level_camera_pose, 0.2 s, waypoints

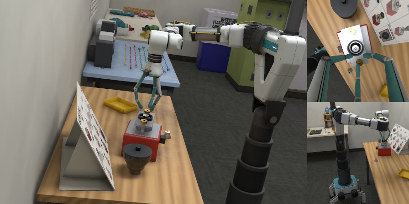R 57 574 1559, 0 100 0, -64 0 77, 39, tips 0 -25 200, 23 13 200, -23 13 200. Base. Camera 772, 5 33 94, 99 -14 0
R514643640500600500436500577039t500500500i500500500m500500500 B500500500

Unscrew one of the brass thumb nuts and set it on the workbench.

R515644646500600501457499590031t500501500i499499500m502499500
